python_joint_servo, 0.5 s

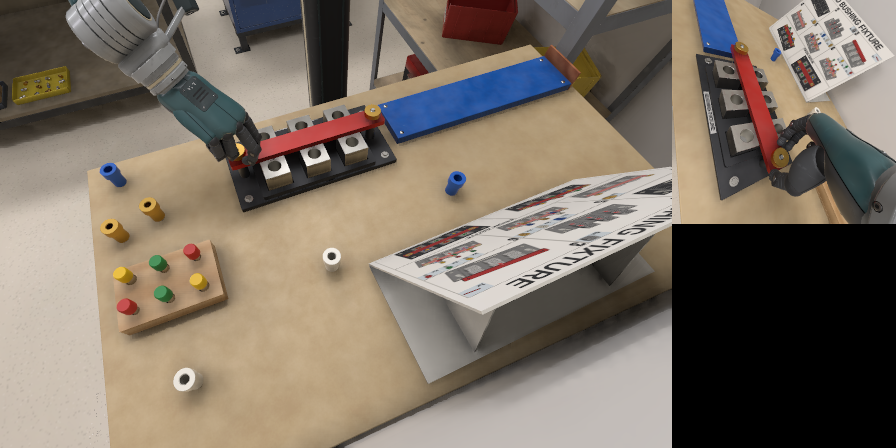R joints 90 81 -101 90 115 -50 -45, 511 -392 931, -1 -1 -100, 73 68 -1, 37, tips 15 21 124, 24 72 125, 6 73 125, -10 40 66, -21 39 59. Torso joints 698. Base. Camera 920 -376 1386, -43 17 -89, 37 93 0
arm.servo_j([1.563, 1.417, -1.767, 1.579, 2.007, -0.866, -0.792])
arm.gripper.move(0.037)
arm.move_thumb(0.015, 0.021, 0.124)
arm.move_index(0.024, 0.072, 0.125)
arm.move_middle(0.006, 0.073, 0.125)
arm.move_ring(-0.010, 0.040, 0.066)
arm.move_little(-0.021, 0.039, 0.059)
torso.move(0.698)
base.move(0.000, 0.000, 0.000)

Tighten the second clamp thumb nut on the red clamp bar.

arm.servo_j([1.557, 1.116, -1.792, 1.112, 2.300, -1.501, -1.829])
arm.move_thumb(0.015, 0.020, 0.124)
torso.move(0.701)
